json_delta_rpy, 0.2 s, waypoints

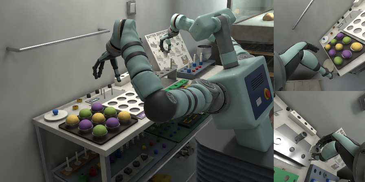R 621 -261 211, -1 -11 -99, 99 -13 0, 26, tips 14 20 104, 20 60 105, 5 59 106. L 419 422 272, 0 0 -100, -100 -9 0, 81, tips 13 10 103, 18 -89 104, 3 -90 105. Base. Camera -280 1090 592, 60 -71 -37, -77 -63 -4

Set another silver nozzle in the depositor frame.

{"right": {"position": {"x": 3.0, "y": 30.5, "z": -35.6}, "rotation": {"roll": 0.4, "pitch": -0.1, "yaw": 7.0}, "grip": 0.14, "thumb": {"thumb_x": 0.0, "thumb_y": 13.7, "thumb_z": -3.2}, "index": {"index_x": -0.4, "index_y": -3.5, "index_z": -0.7}, "middle": {"middle_x": -0.2, "middle_y": -8.9, "middle_z": -2.9}}, "left": {"position": {"x": 0.0, "y": 0.2, "z": -0.1}}}
